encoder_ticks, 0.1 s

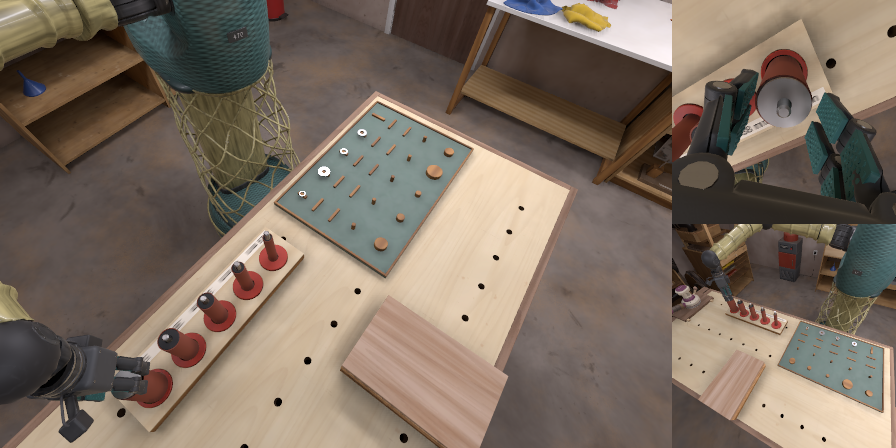R joints 112 60 56 75 -75 -79 -141, 812 -615 1064, 0 0 -100, -50 -87 0, 57. Torso joints 740. Base. Camera 1072 -382 1697, -37 35 -86, 63 78 4
3327,2736,2683,2898,1192,1145,449,57,740,0,0,2048

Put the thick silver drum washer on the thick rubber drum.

3350,2742,2700,2916,1182,1114,445,57,740,0,0,2048
